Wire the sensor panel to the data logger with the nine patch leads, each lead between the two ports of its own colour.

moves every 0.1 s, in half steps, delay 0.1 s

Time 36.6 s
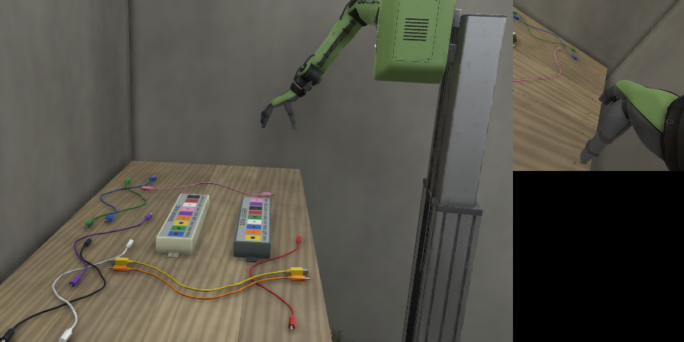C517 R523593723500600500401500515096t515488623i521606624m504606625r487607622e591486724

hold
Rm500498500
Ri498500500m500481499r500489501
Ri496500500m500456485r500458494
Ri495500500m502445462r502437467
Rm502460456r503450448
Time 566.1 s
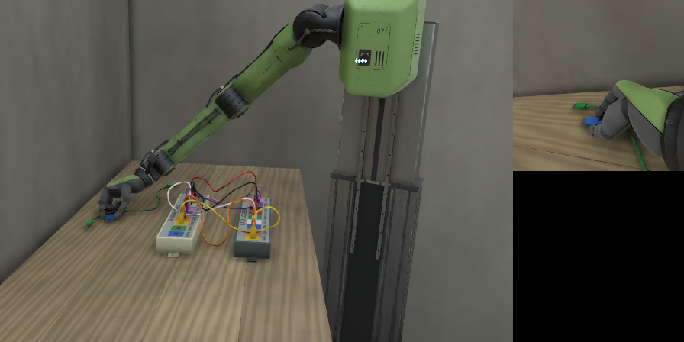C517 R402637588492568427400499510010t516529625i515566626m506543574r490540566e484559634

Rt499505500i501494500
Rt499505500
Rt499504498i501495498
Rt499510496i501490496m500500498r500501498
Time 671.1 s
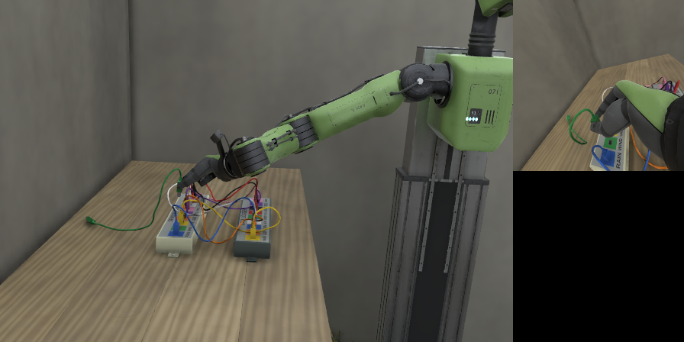C517 R459598547420559503501496600003t515535624i516560626m507546563r490543556e530572585

hold
hold
hold
hold
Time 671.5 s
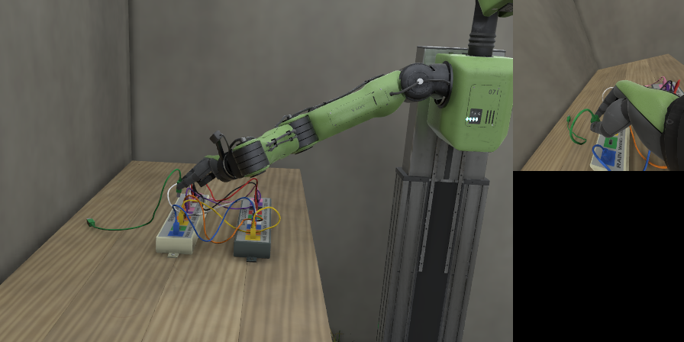C517 R459598547420559503500496600003t515535624i516560626m507546563r490543556e530572584

hold
hold
hold
B500500500
R500490500e500492500
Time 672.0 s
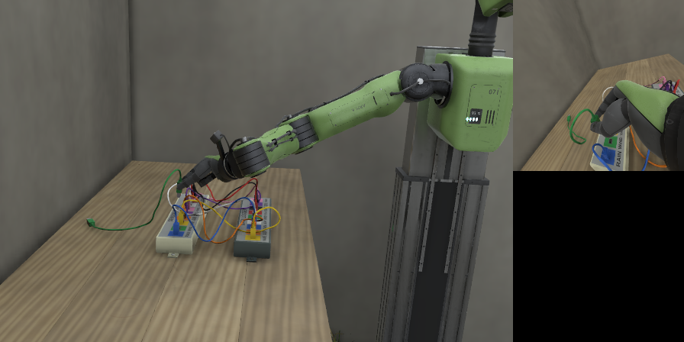C517 R459598546420559503500496600003t515535624i516560626m507546563r490543556e530572584

R500480500e500480500
R502474500e500476500
R502484502e498486500
hold
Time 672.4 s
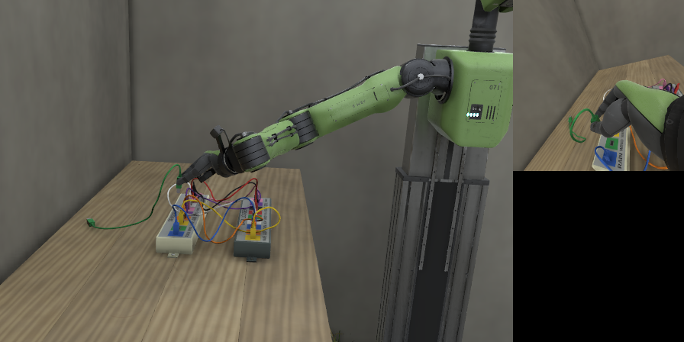C517 R459595546420559502500496600003t515535624i516560626m507546563r490543556e530569584

R500500500
hold
hold
R498500502
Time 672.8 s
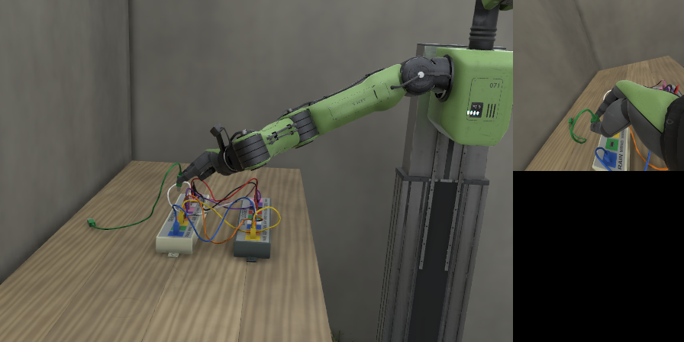C517 R459594546420559503500496600003t515535624i516560626m507546563r490543556e530568584

R484506508
R472518512500498500500
R470542514500494498500
R474562512500492496500
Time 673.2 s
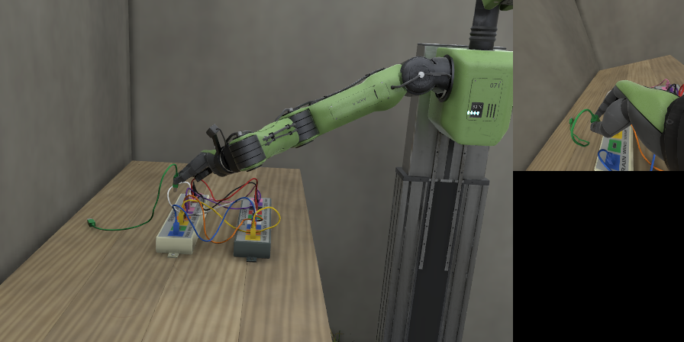C517 R456596548420559502500496600003t515535624i516560626m507546563r490543556e530568584

R486562508500492494500t503518494i503482494
R496550504500494494500t503521492i504479492
R500536500500494496500t503519493i503480493
R500526500t502516494i501483494
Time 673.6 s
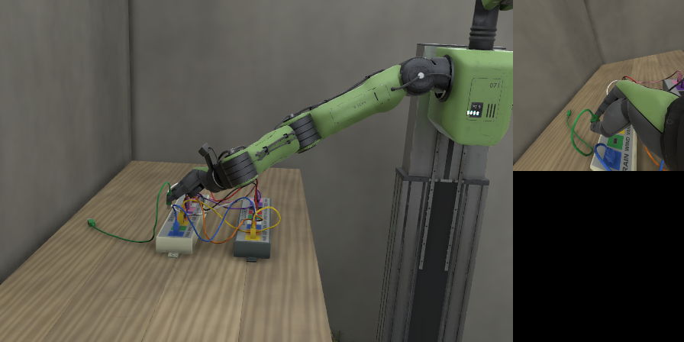C517 R452608550422562498494496600003t516535624i518560627m507546563r490543556e532572585

R500514500498498498500
Rt503516495
R500500500500500500500
R500498500
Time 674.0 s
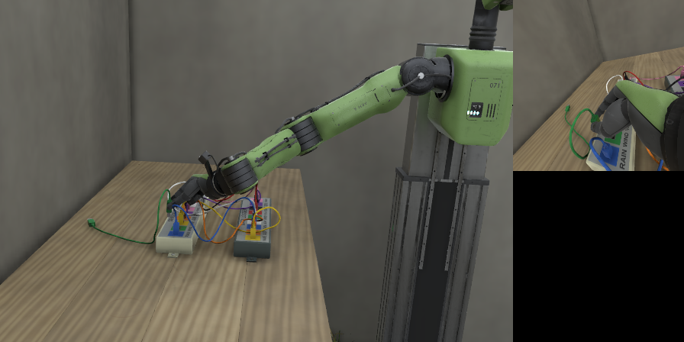C517 R452612550423563496492496600003t515535624i516560627m507546563r490543556e532573585

hold
hold
hold
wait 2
R510506502500506498500
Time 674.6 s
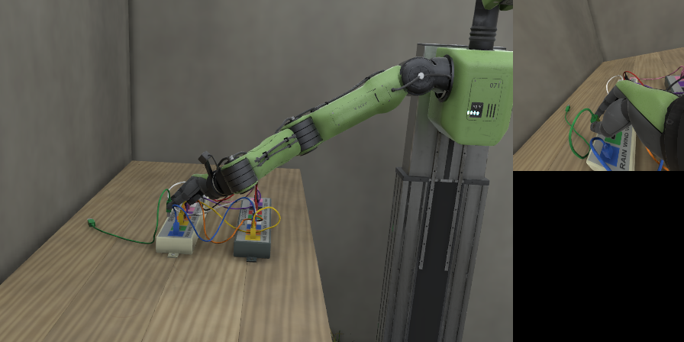C517 R452612550423563496492496600003t516535624i516560627m507546563r490543556e532573585

R520512504498512496500
R522516506498514494500
R518516506500512494500
R514514504500508496500
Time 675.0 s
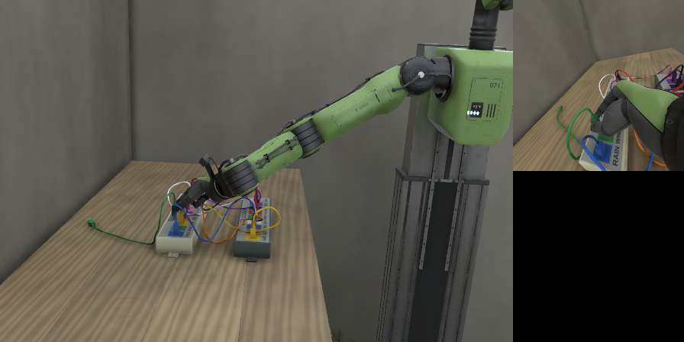C517 R456615551425566502500497600003t516535624i516560627m507546563r490543556e533575583

R512514504500506498500
R508512502500502498500
R504510502
R502506502
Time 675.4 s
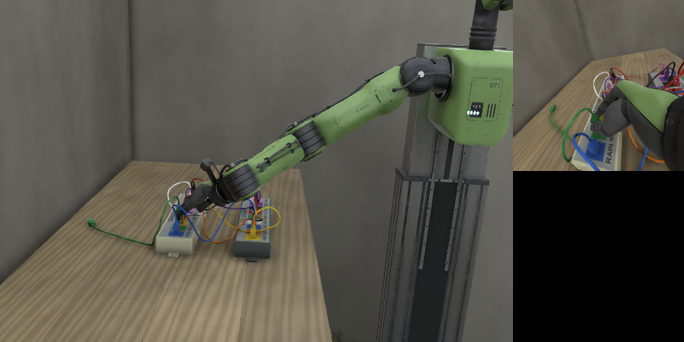C517 R458618551426567504503497600003t516535624i516560627m507546563r490543556e534576582

R500502500
hold
hold
R498502500498504496500
R498506500498506494500
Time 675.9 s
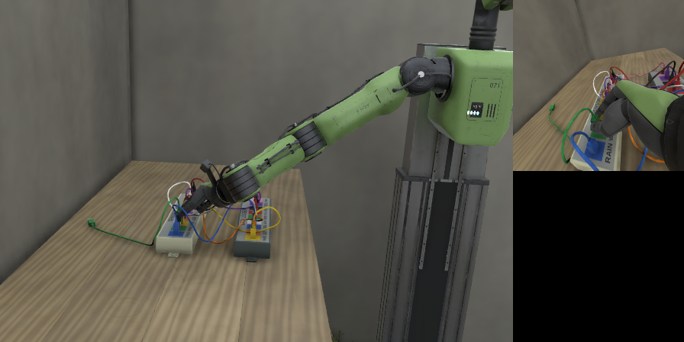C517 R458619552426568504504498600003t516535624i516560627m507546563r490543556e535576582

R500508500498504494500
R500510500
R500508500
R500508500
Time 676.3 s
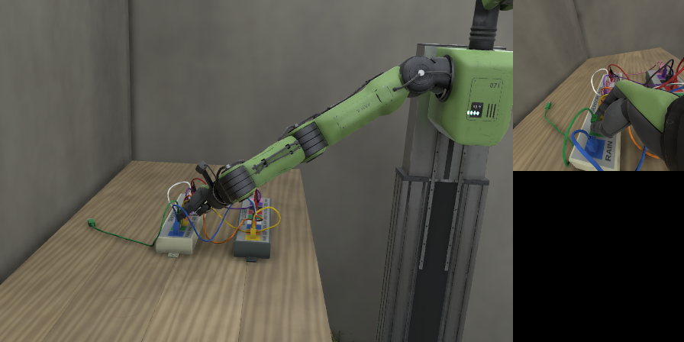C517 R458621552429570505506499600003t516535624i516560627m507546563r490543556e535576579

hold
R502502500
hold
hold
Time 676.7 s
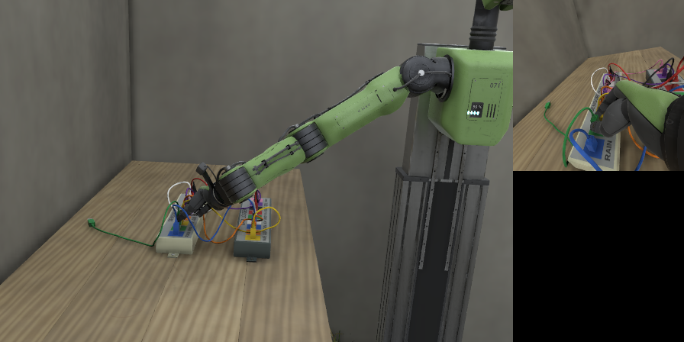C517 R458621552429570505506499600003t516535625i516560627m507546563r490543556e535577579

R498506500500498500500
R498510498t503519493i503480493
R498514498498498500500t503522491i503477491
R498516498t502525490i503474489
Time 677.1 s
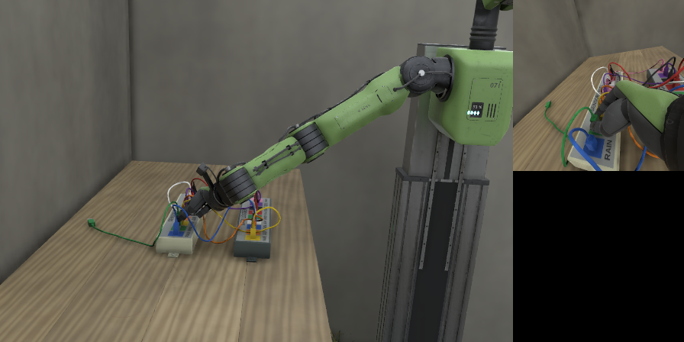C517 R458622552429570504505500600003t517535624i518560627m507546563r490543556e536577579

R498514498500498498500t502527488i504471486
Rt503530487i506468485
Rt503531486i506467484
hold
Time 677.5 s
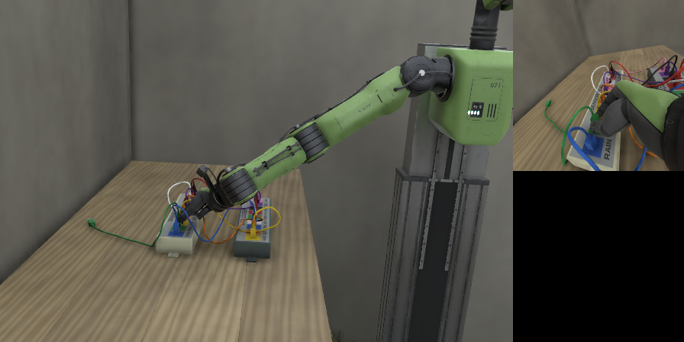C517 R458623552429570503504500600002t517536624i516560626m507546563r490543556e536577579

Rt504535482i508463480
R498514496498498500500t504541477i509458475
R498520494498498498500t505541476i510457473
R498524492496498496500
R496528492t504538478i510454472
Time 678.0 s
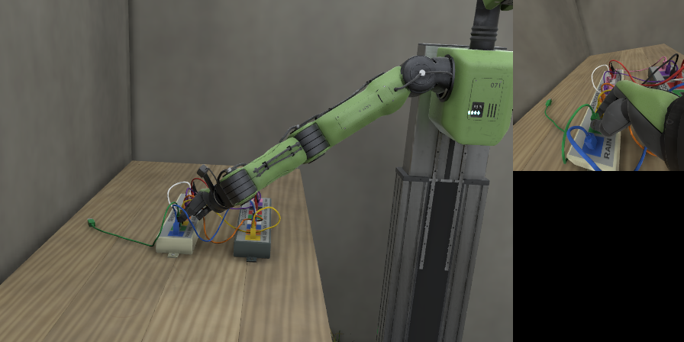C517 R458623551429570502504501600000t518539623i515563627m507546563r490543556e536577579

R496528494498498498500
hold
hold
R498514498500502496500t501527486i507460482
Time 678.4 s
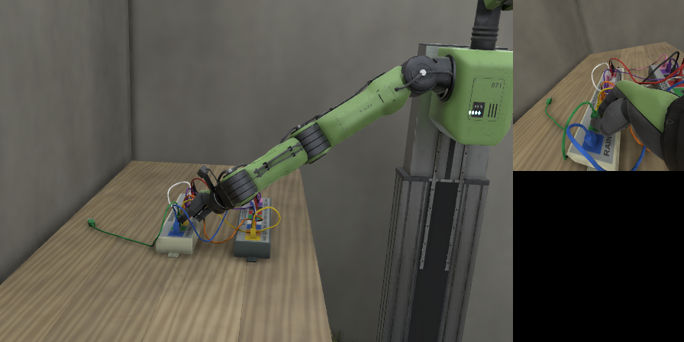C517 R458624551428570501503502600000t520541622i516565627m507546563r490543556e536578579

R498506498502504498500t500510496i502485496
R498506498500502498500t500499500i500501500
Rt500498500i500502500
Rt500497500i499503500
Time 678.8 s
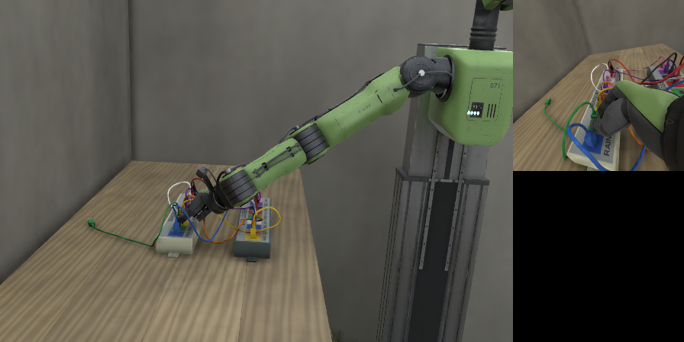C517 R458624551429570503505501600001t520540623i516567627m507546563r490543556e536578579

R498500500t500496500i500503499
R500488502500502502500t498493501i500501499m500499505r500498504
R500476504502502504500t496490502i500499498m500498507r500499505
R500472506502502506500t495489502i500498499m499498507r500499506
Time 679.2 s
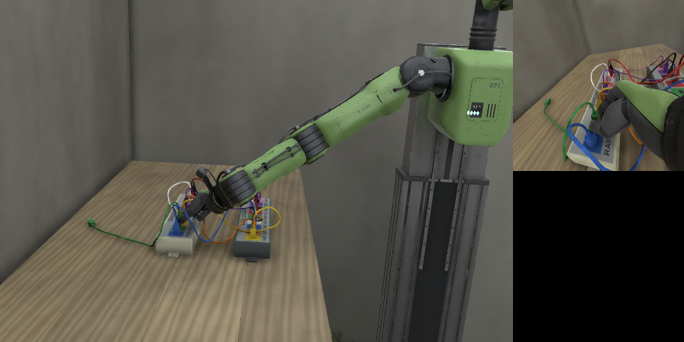C517 R458623551429570503506501600007t519534623i515568626m507545565r490542558e536577578

R502474506502502506500t497496501i500497499m499498504r500499506
R502484504502502504500i500498500m500499503r500499505
Rm500500502
Rt500501500m500500502
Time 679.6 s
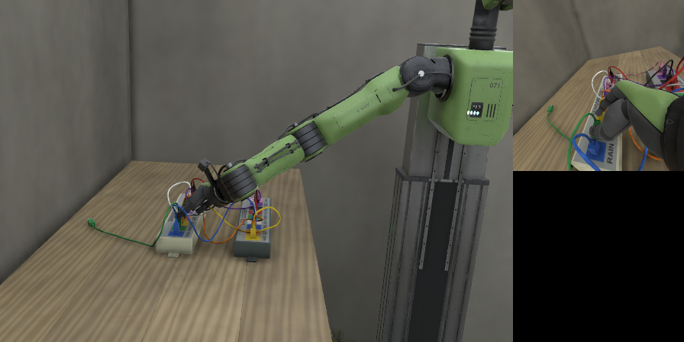C517 R458619552426567506507499600011t515528624i516566625m506542571r490541565e535576580

Rm500501502
hold
hold
Rm500501501
Rr500499501
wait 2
Rt500505500i500496500
hold
Rt500505500i500496500
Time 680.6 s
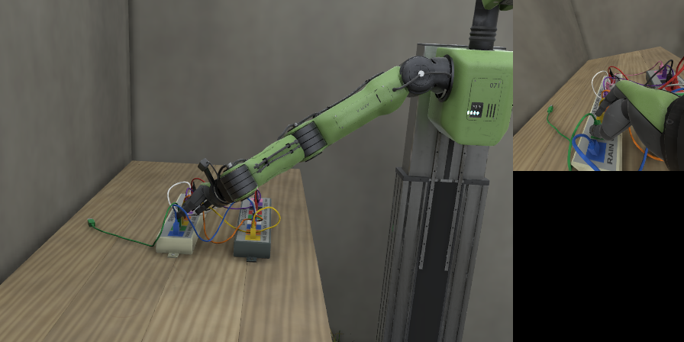C517 R458619552426567506507499600009t515530624i516565625m507544574r490540566e535576580

Rt500505500i500495500
Rt500504500
Rt500505500i501495500
Rt500505500i501495500
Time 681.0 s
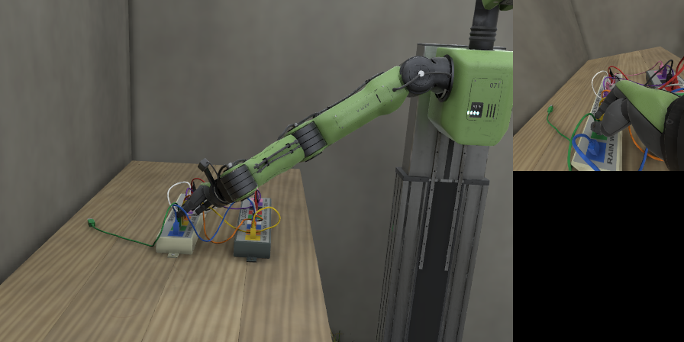C517 R458619552426567506507499600000t515536625i516559625m507544574r490540566e535576580

Rt500505500i501495500
R500500502t500503499i500497499
Rt500509497i501491497m500500499r500501498
R500502500t501514495i502487495m500500497r500500497
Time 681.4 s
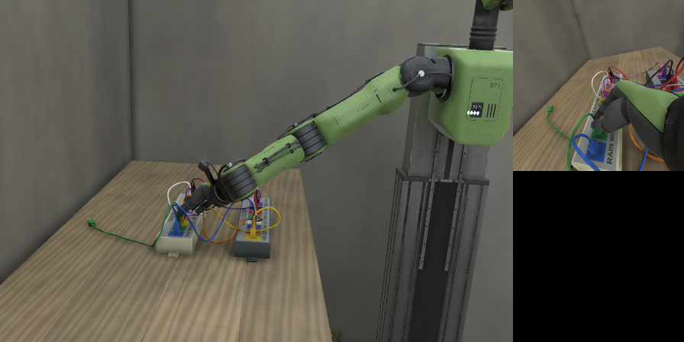C517 R458618552426567506507499600000t515538625i516556626m507544574r490540566e535576580

Rt501515495i503486495r500500497
Rm500500497r500500497
Rm500500497r500500497
Ri501486495m500500497r500500497
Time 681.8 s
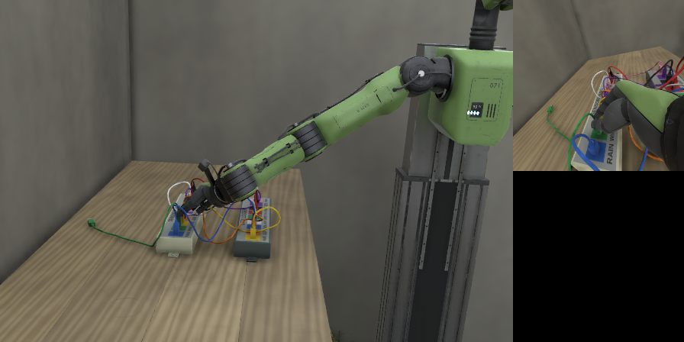C517 R458619552426567506507499600000t516540625i517555626m507544571r490540563e535576580

Rm500500497r500500497
hold
R498504500t502524490i504477490m500500497r500501498
R498512500498500498500t504536481i507465480
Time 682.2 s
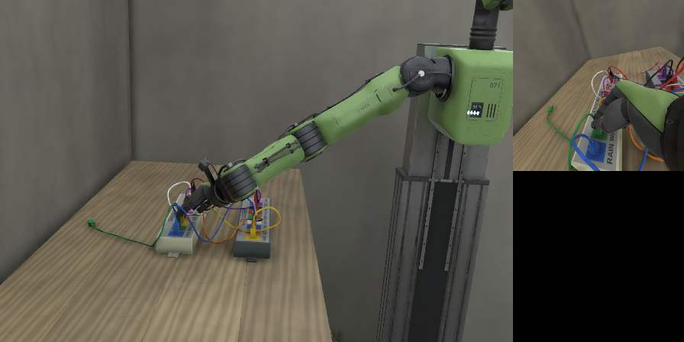C517 R458619552426567506507499600000t516539625i516555626m507544567r490540559e535576580

R498518500498498498500t506541476i509461475m500500497r500501499
R496526500m500501498r500501499
R496528502t505540477i508463476m500501498r500501498
R496526500500498496500t504535482i507467481r500501499
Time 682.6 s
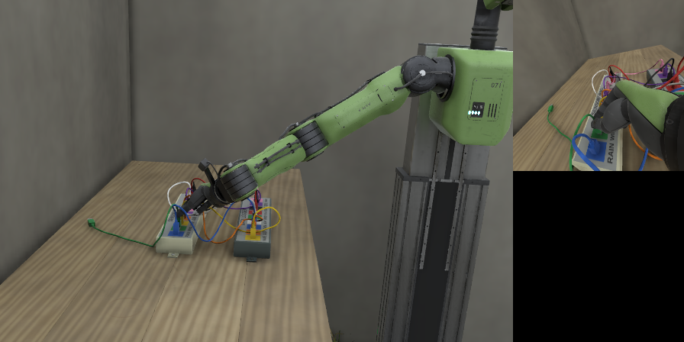C517 R457619552426567504506501600000t516540625i517554626m507544564r490542558e535576580

R496526500t502530485i505471485m500499500
Rt501525489i504476489m500499501r500500501
Rt501520492i503481492m500499502r500500502
R498528500t500518493i502483493m500500503r500499502
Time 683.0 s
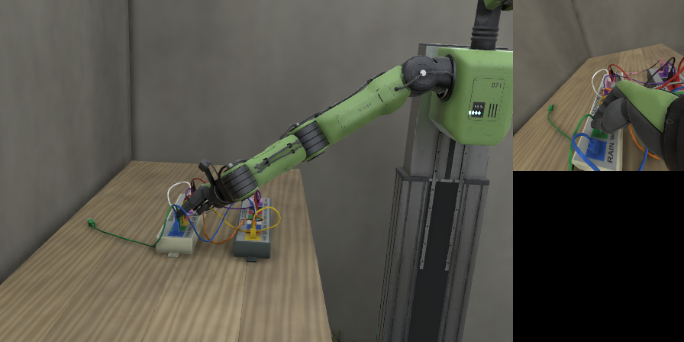C517 R457619552426567503506501600000t517540625i517554626m507544564r490542557e535576580

R498532498500498496500t501520492i503481492r500499502
R498532496
Rt501522491i504479491m500500501
R496526498
Rt501524490i504477490
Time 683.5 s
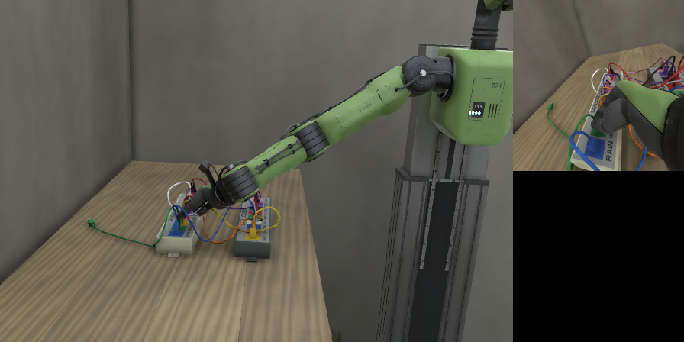C517 R458620552426567503505502600000t517539625i517554626m507544567r490541559e535577580

Rt501525489i504476489
R496520498500500496500t500522491i503479491r500500501
R498510498500502498500t499508496i501492496m500499503r500499503
R498504498502504498500t498493499i499507499m500500506r500499505
Rt498487500i498513500m500500506r500499505
R500504500t498486500i498514500r500500504
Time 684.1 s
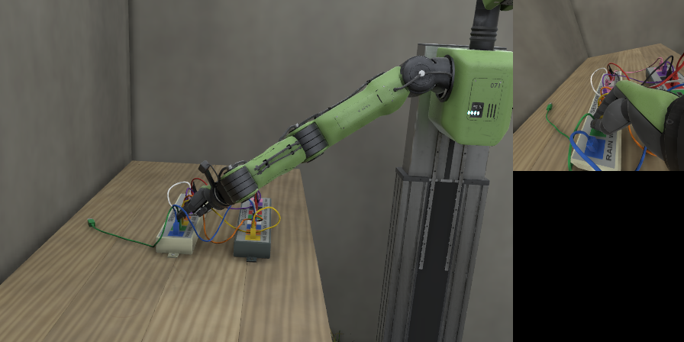C517 R458620552427568504507501600000t517538624i518556625m507543570r490540562e535577580

R502502500500500500500i497512500
Rt499497500i498503500
Ri499499500
R502500498i500497500
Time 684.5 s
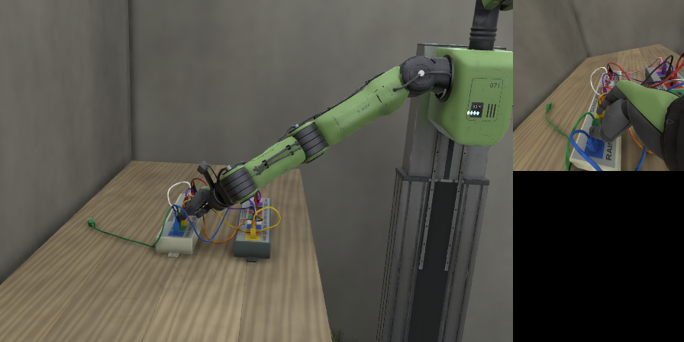C517 R458621552427568505507501600015t515527624i515570625m507544574r490540566e535577579

R508498498500502498500
R516486496502506498500
R522466496504510500500t499497501
R522450500506506504500t500499500
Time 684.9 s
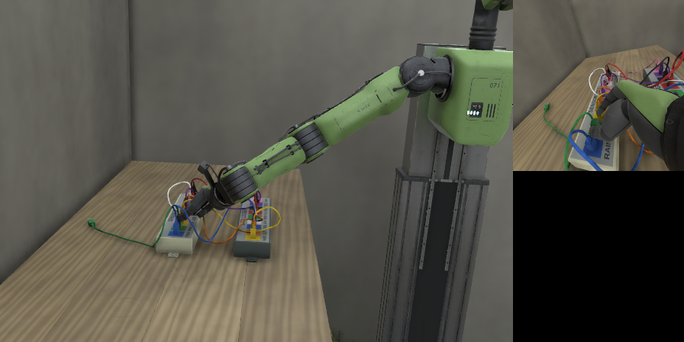C517 R459620551428569507509500600014t515527624i515567625m507544574r490540566e536577579

R518442502510496510500
R514442506516480518500
R512446510524464522500t500501500
R512446510530458522500
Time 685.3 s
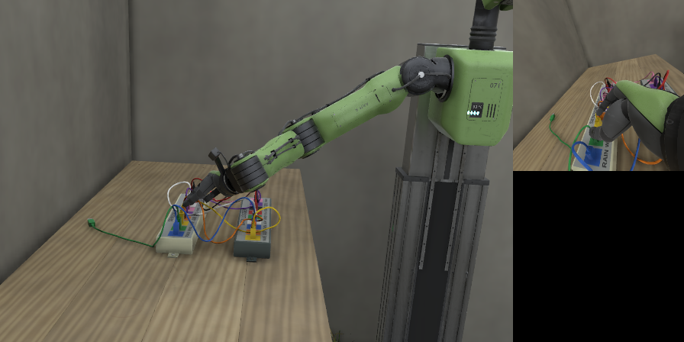C517 R463608551422563509506493600015t515526624i515567625m507544574r490540566e533574585

R510442508532458522500
R506442508536462522500
R502444508542466522500
R502456504538472518500
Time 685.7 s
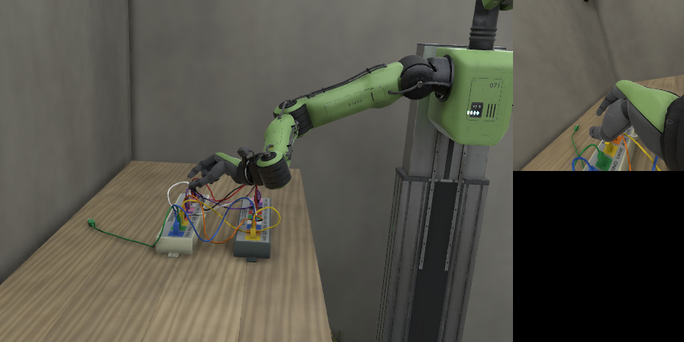C517 R465595553412548496478468592014t515526624i515567625m507544574r490540566e526562599

R504474498524482512500
R510490494514488504500
R514498492510490500500
R512500494508492500500
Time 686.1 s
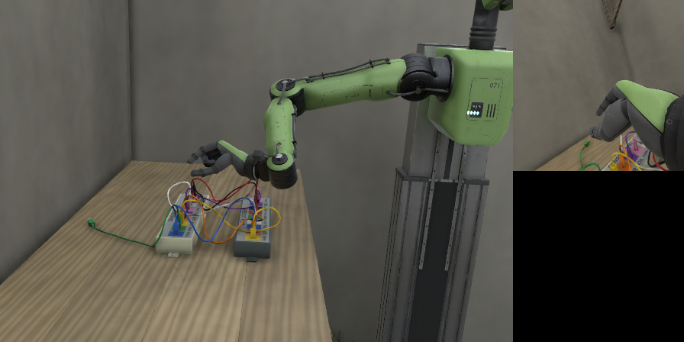C517 R466589552409541491468447579014t515526624i515567625m507544574r490540566e523551600

R506502498
hold
R500500500
hold
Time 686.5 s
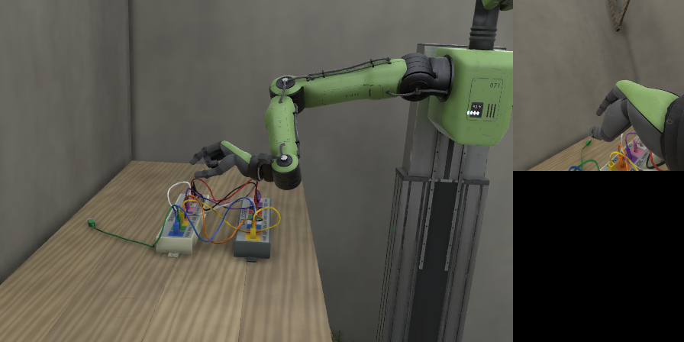C517 R467589551410542489465445576014t515526624i515567625m507544574r490540566e523549600

R500496494506498498500t500498500i500501500
R500492484520496492500
R500490470534494484500i500501500
R498490460544490476500
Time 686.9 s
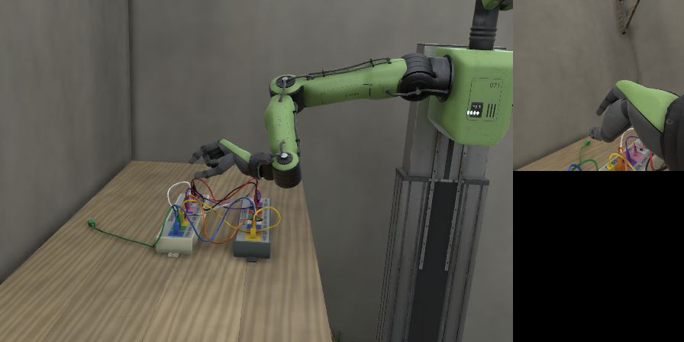C517 R467588549412547492461439569016t515525624i515568625m507544574r490540566e522548600

R496492454548486472500
R496494454550482474500
R498498456550478476500
R498500456548476476500
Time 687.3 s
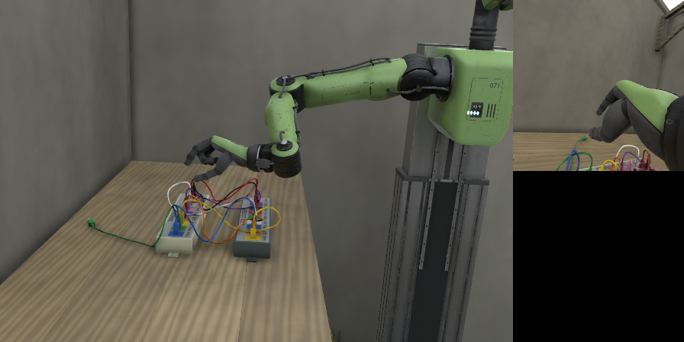C517 R467587540424564503442429539017t515525624i515568625m507544574r490540566e522548598

R498502456548474478500
R498504456548470480500
R498506456548468482500
R498508456546468484500
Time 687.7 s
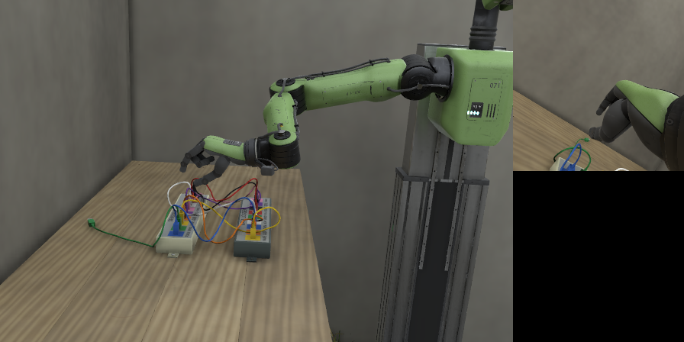C517 R466588531433573514426433500017t515525624i515568625m507544574r490540566e523550596

R498508454546466486500
R500510454546462488500
R500510454546462492500
R502510456544460496500
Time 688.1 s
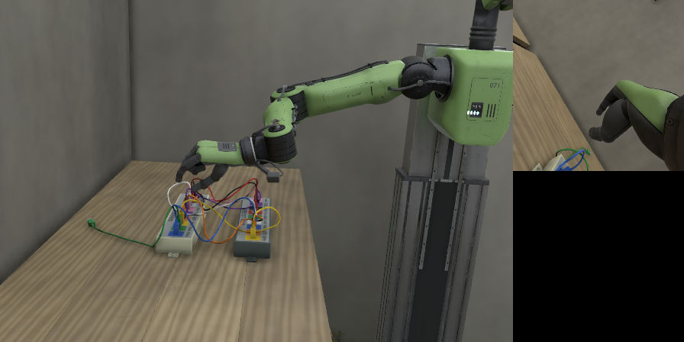C517 R466590521437574523425448459017t515525624i515568625m507544574r490540566e524555594

R502510456544460500500
R502510458544460502500
R502508458544460506500
R504508458542460510500
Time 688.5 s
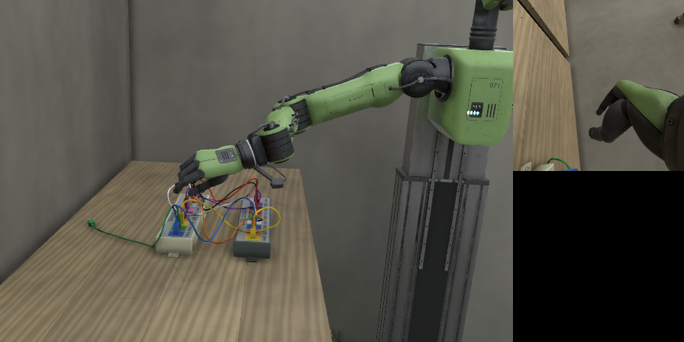C517 R466592512430566527442468425017t515525624i515568625m507544574r490540566e526561591

R504508460540462512500
R502508464538464514500
R502506470532470514500
R502504478524478510500
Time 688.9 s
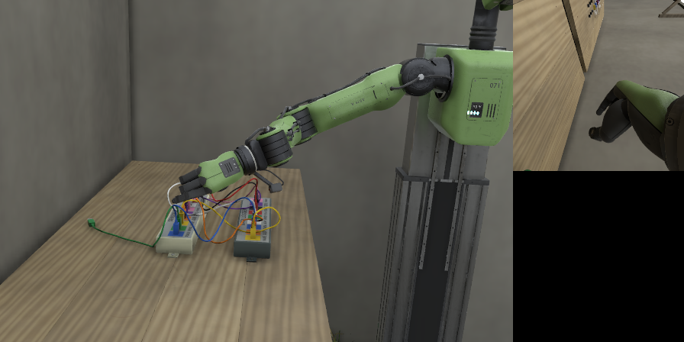C517 R466593503418552523468490406017t515525624i515568625m507544574r490540566e529567588

R504502484514486508500
hold
hold
R500500502500500500500
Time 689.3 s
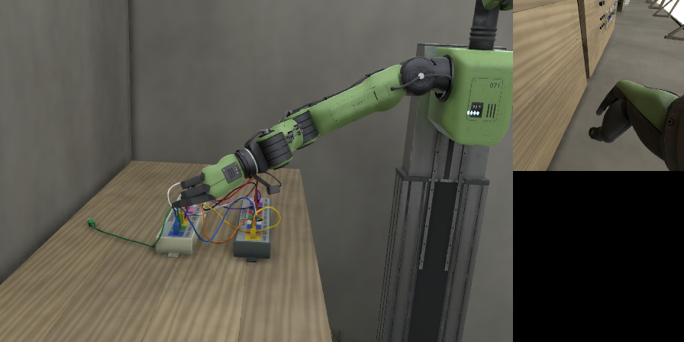C517 R466593501414546520476498403017t515525624i515568625m507544574r490540566e530569586

hold
R500500500 B502500498
B508500491
B518500481
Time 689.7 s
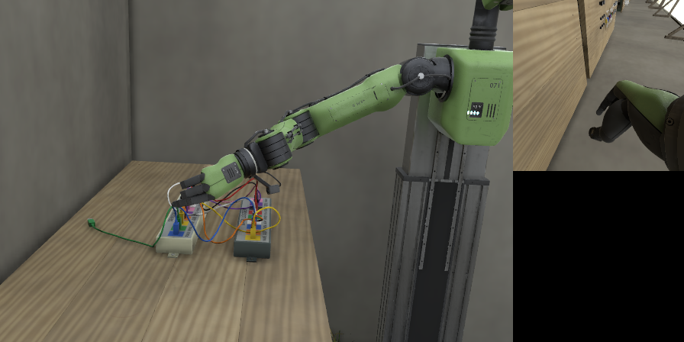C517 R465593501414546520476498403017t515525624i515568625m507544574r490540566e530569586

B527499471
R498504496 B536499461
B544498454
B551498447
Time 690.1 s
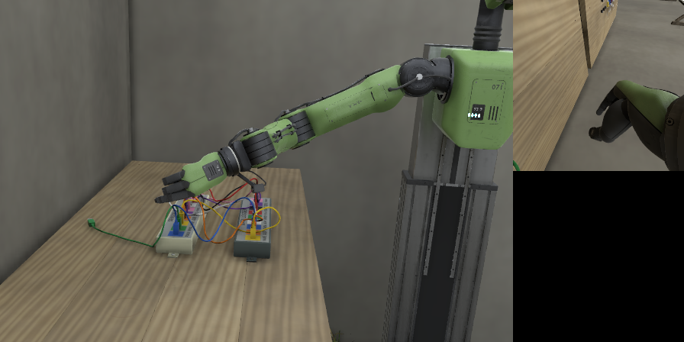C517 R454593507416546528467498406017t515525624i515568625m507544574r490540566e527569585

R498502500 B556497441
B561496435
B565496430
B568495429
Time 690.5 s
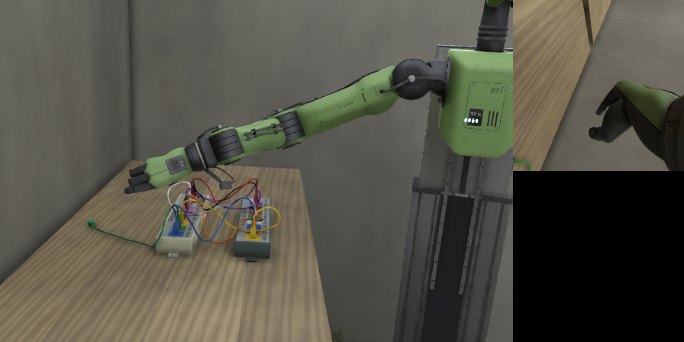C517 R435593520423546544449498414017t515525624i515568625m507544574r490540566e522569583

R500500500 B568495428
B568495429
R500498502500500500500 B567496431
B564496434
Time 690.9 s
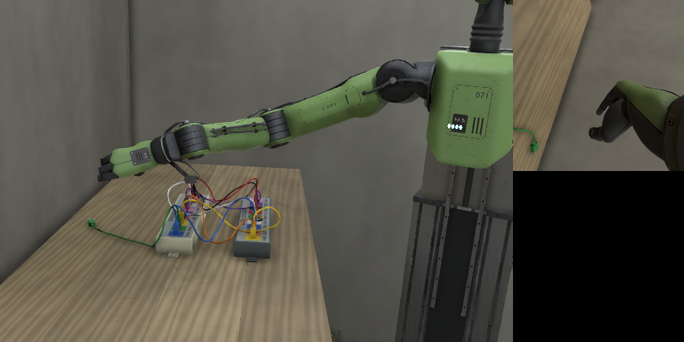C517 R416593540435546560432498427017t515525624i515568625m507544574r490540566e514569583

B560496437
B555496442
B549497449
B541498458
